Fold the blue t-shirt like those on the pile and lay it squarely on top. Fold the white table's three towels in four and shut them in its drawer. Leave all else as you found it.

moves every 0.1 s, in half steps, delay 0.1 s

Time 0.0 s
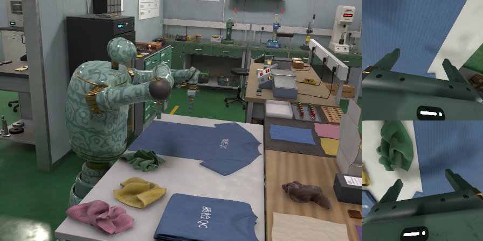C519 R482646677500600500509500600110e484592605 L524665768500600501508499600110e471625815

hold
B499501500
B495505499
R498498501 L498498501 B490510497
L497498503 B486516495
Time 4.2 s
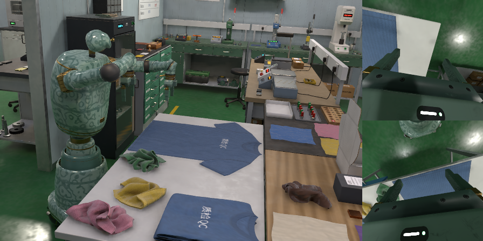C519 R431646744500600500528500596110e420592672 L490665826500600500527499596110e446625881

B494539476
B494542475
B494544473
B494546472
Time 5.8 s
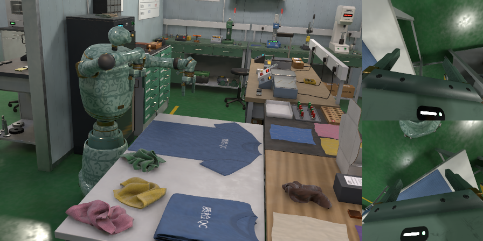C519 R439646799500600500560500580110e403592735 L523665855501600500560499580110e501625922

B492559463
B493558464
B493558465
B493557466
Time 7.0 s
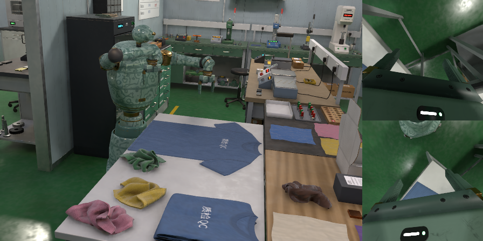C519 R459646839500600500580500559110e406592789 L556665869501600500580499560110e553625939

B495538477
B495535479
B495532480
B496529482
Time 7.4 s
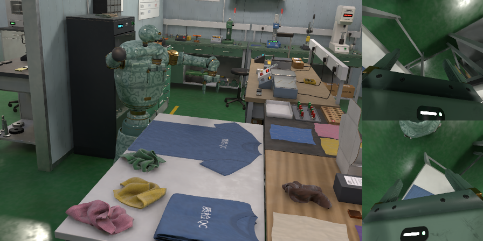C519 R465646847500600500584500554110e409592801 L564665870501600500584499555110e566625941

B496525485
B497521487
B497518489
B498515491
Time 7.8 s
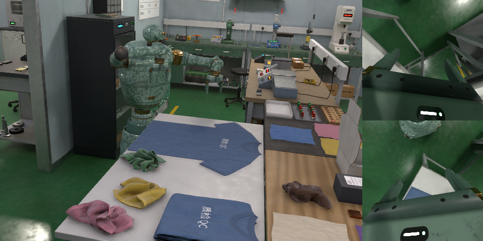C519 R470646853500600500587500550110e412592810 L569665871501600500586499551110e577625942

B498511493
B499507495
hold
hold
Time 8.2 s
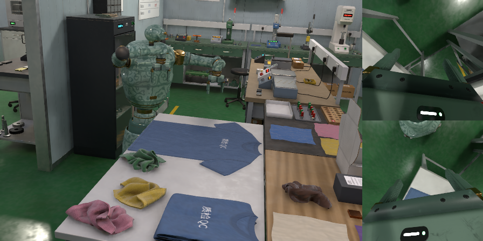C519 R471646855500600500587500549110e413592813 L571665871501600500587500549110e579625942

hold
hold
hold
B501501499
B503504497
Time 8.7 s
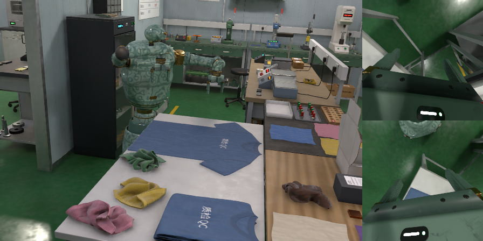C519 R471646854500600500587500549110e413592813 L571665871501600500587499549110e579625942

B506508493
B509512490
B512516487
B514519484
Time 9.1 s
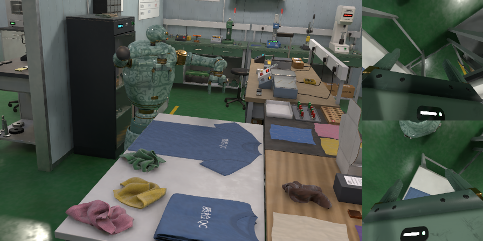C519 R474646853500600500588500547110e414592813 L574665868501600500588499547110e583625939

B517522481
B519525479
B521528476
B523530474
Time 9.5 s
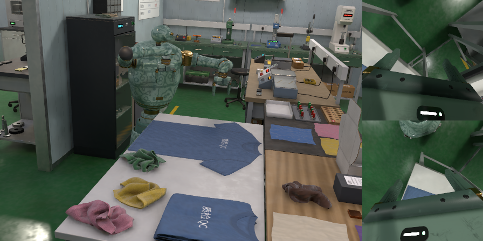C519 R481646849500600500591500542110e419592812 L582665858501600500591499542110e594625929

B525532473
B526534472
B526535470
B527536470
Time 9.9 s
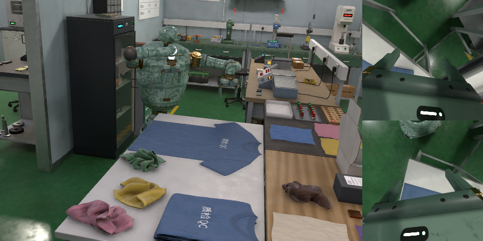C519 R491646843500600500594500534110e426592812 L592665844501600500594499535110e610625915

B528536470
B528535470
B527535470
B526534471
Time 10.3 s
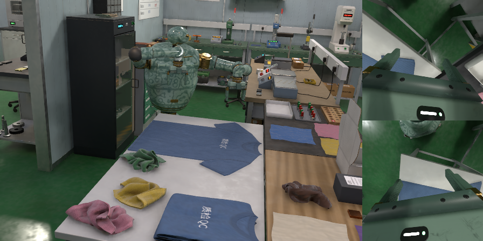C519 R502646836500600500597500526110e434592810 L602666828501600500596499527110e626625897

B525533472
B524531473
B522529475
B520527477
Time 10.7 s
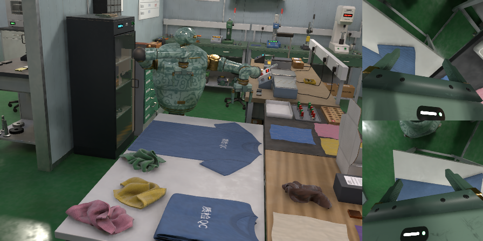C519 R510646829500600500598500518110e441592808 L610665813501600500598499519110e639625879

B518524480
B516521483
B513517486
B510513488
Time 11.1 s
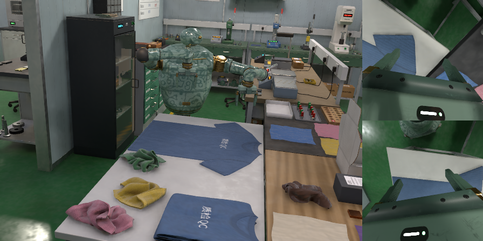C519 R516646823500600500599500512110e446592807 L615665801501600500599499513110e648625865

B507510491
B505506495
hold
hold
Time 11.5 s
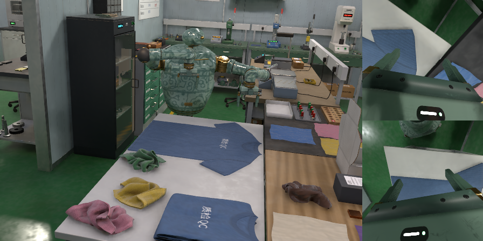C519 R518646821499600500599501510110e448592806 L616665797500600500599500511110e652625858

hold
hold
hold
hold
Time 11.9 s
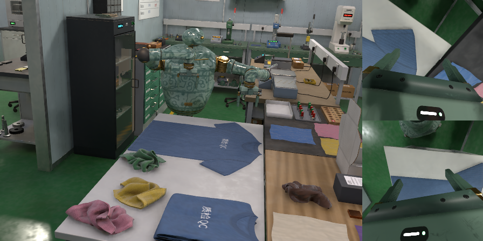C519 R518646821500600500599500510110e448592806 L616665797501600500599499511110e652625858

hold
B501501499
B504507494
B509516485
B515525477
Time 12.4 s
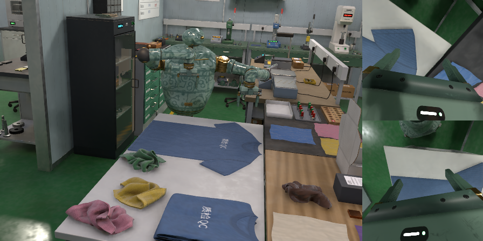C519 R518646821500600500600500510110e448592806 L616665796501600500599499510110e653625857

B519531472
B520532470
B517529473
B512521481
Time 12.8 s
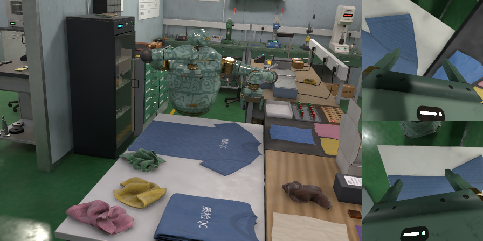C519 R524646815500600500600500502110e453592805 L620666783500600500600500503110e661625841

B506511490
hold
hold
B501501499
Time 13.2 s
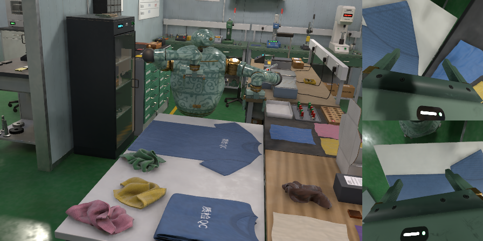C519 R527646812499600500600501498110e455592805 L622665777500600500600500499110e664625833

B502503498
B503504497
B503504496
B503505495
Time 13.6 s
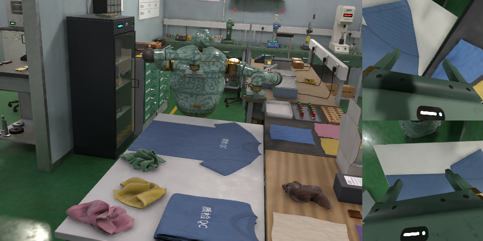C519 R527646811500600500600500498110e456592805 L622666776501600500600499499110e665625832

B503506494
B503506494
B504507494
B505508493
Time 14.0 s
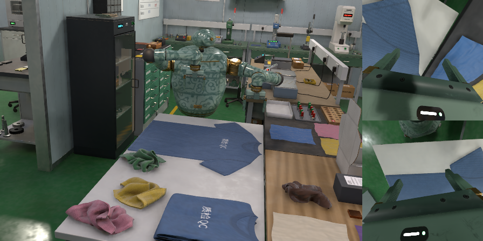C519 R528646810500600500600500496110e457592805 L622665773501600500600499497110e666625829

B505508492
B505508492
B505509492
B505510492
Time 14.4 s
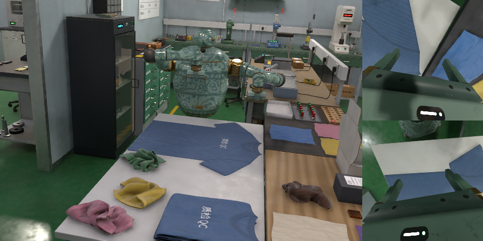C519 R529646808500600500600500494110e458592805 L623665769501600500600499495110e668625824

B505510492
B506509491
B506509491
B506510491
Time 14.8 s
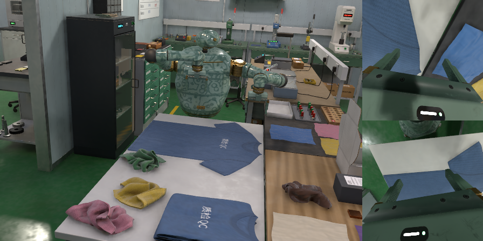C519 R531646806500600500600500492110e460592804 L623665765500600500600500492110e670625819

B505510491
B505509491
B506509492
B506509492
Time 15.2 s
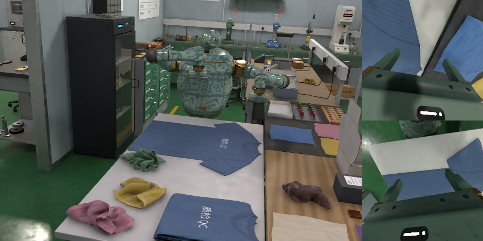C519 R533646804500600500599500489110e461592804 L624665760500600500599500490110e672625813

B505509492
B504508492
B504508493
B504507494
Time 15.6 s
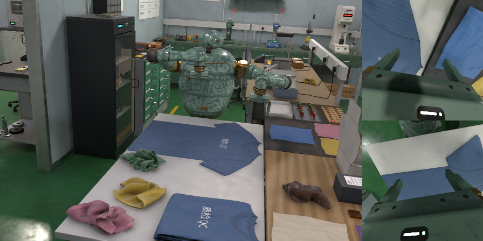C519 R534646802500600500599500487110e463592804 L624665756500600500599499487110e673625807

B504507494
B504506494
B503505495
B503504496
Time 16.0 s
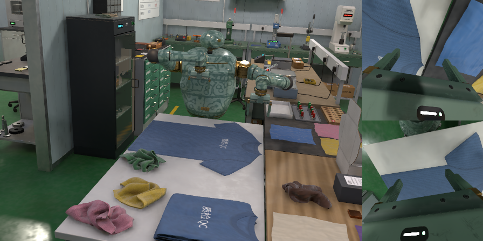C519 R535646801500600500599500485110e464592803 L624665753500600500599499486110e674625803

B502504497
B502503497
B501502498
hold
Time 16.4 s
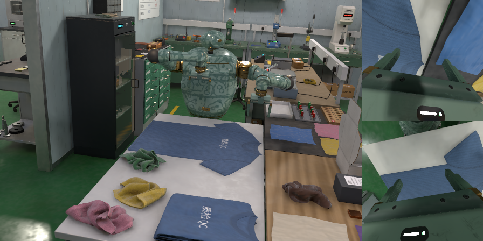C519 R536646800500600500599500484110e464592803 L625665751500600500599499485110e675625801

hold
hold
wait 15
R493504498500504500500 L500502500500504500500
R486508496500510500496 L499504498500510500496
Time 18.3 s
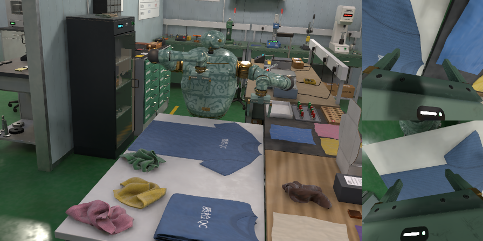C519 R536646799500600500599500484110e464592803 L624665751501600500599499484110e675625801

R475514492500516500500 L496506498500516500500
R467518489500522500496 L495508497500520500496
R460524487500526500500 L496512495500526500500
R455526483500528500496 L495514494500530500496
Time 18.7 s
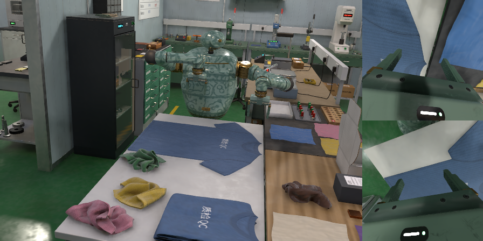C519 R530649798500600500596500471102e460594805 L624667750500600500596500472102e674626800

R453526482500530500500 L493514495500532500500
R453526482500532500496 L495514497500530500496
R453528482498532501500 L496514495498530501500
R453528485498530501497 L495514494498530501497
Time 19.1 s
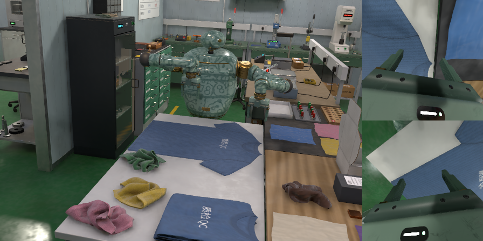C519 R520655794500600500587500451094e451599809 L623670749500600500587500451094e673629799

R455528483500530500500 L495514494500530500500
R453528482500530500496 L495514494499530498496
R453526482500532500500 L496514495500532500500
R453526485500532500496 L496514495500532500496
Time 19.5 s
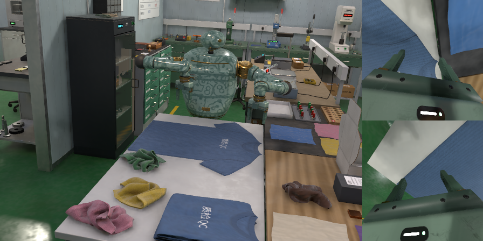C519 R511661790500600500574500433087e444604814 L622674747500600500574499433087e672632798

R452526483498530501500 L495514494500530500500
R453528482498530501496 L493514495500530500496
R453528482500530500500 L496514495500530500500
R455528483500530500496 L496514495498530501496
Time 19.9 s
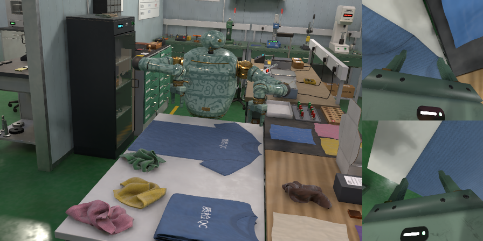C519 R500668786500600500555500416079e437609821 L621677746500600500555500417079e669636798

R455526483500532500500 L495514494498530501500
R455526483498532501496 L495514494500532500496e487522498
R453528482498530501500 L496514495500532500500
R452528483500530500497 L493514495500530500497
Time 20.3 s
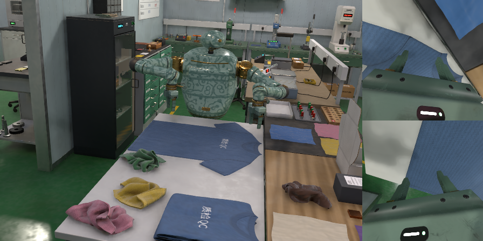C519 R491673783500600500537500407071e433612824 L620680745500600500537500407071e668639797

R452526483500530500500 L495514494499530498500
R455526483500530500496 L495516494499530498496
R455528483500530500500 L496514495498530501500
R455528483500532500496 L496514495498530501496
